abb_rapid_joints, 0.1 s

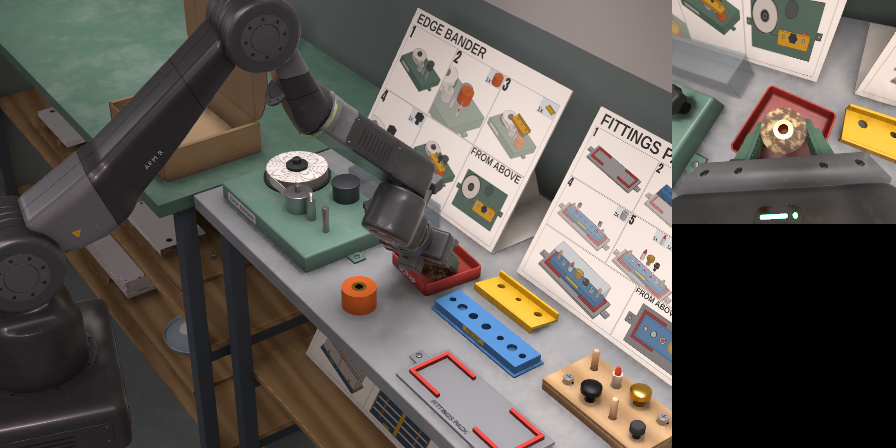R joints -6 60 74 65 25 -93, 703 128 24, 49 44 -75, 68 -73 1, 54. Torso joints 478. Base. Camera 149 -1275 1095, 22 80 -55, 96 -28 -2
MoveAbsJ [-6.1,59.5,73.7,65.1,25.4,-92.6], vmax, fine, tool0;
g_MoveTo 54.1;
Set_torso [477.8];
Set_base [0.0,0.0,0.0];

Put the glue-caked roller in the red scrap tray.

MoveAbsJ [-6.1,59.6,73.8,65.2,25.4,-92.8], vmax, fine, tool0;
g_MoveTo 68.1;
Set_base [-0.1,0.1,0.0];
